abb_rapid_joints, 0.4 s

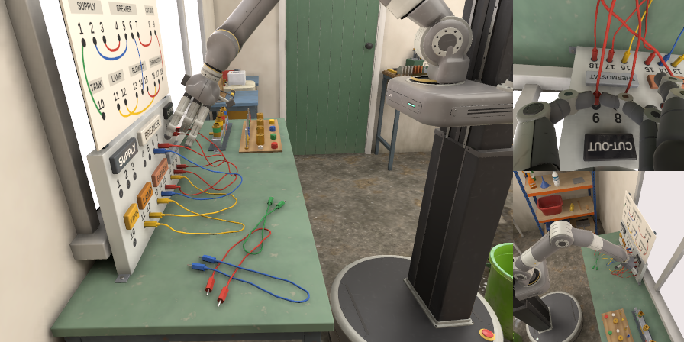R joints 18 42 13 95 -9 15 -98, 781 -84 177, 52 2 -86, 2 100 4, 6, tips 0 -18 159, 30 94 177, 0 11 161, -30 94 177. Torso joints 818. Camera 623 925 479, -5 -91 -41, -100 8 -4
MoveAbsJ [18.2,41.7,12.5,95.2,-9.4,15.4,-98.1], vmax, fine, tool0;
g_MoveTo 5.6;
Set_thumb [0.0,-17.6,158.9];
Set_index [30.3,93.7,176.7];
Set_middle [0.0,11.4,161.3];
Set_ring [-30.3,94.3,176.6];
Set_torso [818.4];

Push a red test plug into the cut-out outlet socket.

MoveAbsJ [18.0,42.5,12.4,93.4,-9.8,16.4,-98.3], vmax, fine, tool0;
g_MoveTo 0.0;
Set_thumb [0.0,-6.6,152.4];
Set_index [30.3,93.3,177.0];
Set_middle [0.0,-5.6,151.0];
Set_ring [-30.3,93.6,176.5];
